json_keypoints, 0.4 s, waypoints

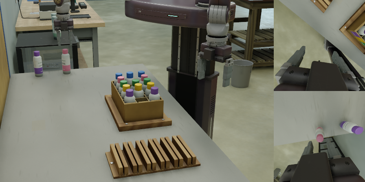R 162 -575 162, 0 0 -100, 80 -60 0, 47. L 264 319 196, 1 0 -100, -15 -99 0, 94. Base. Camera 1350 852 625, -72 -58 -37, -63 78 0
{"right": {"points": [161.8, -574.6, 282.4, 135.1, -555.1, 162.3, 188.4, -594.9, 162.4]}, "left": {"points": [263.0, 318.5, 316.5, 255.2, 262.4, 196.4, 272.4, 374.8, 196.6]}, "base": [0.0, 0.0, 0.000]}

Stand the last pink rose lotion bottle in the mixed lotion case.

{"right": {"points": [165.9, -572.0, 245.0, 139.2, -552.5, 125.0, 192.5, -592.4, 125.1]}, "base": [0.0, 0.3, 0.000]}
